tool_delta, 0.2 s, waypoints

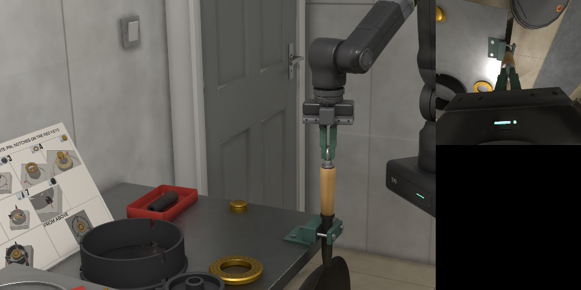R 235 469 1500, 0 100 0, 97 0 -25, 7. Base. Camera 688, -1 28 96, 100 3 0

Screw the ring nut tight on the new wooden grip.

R499501499500500541540 B500500500
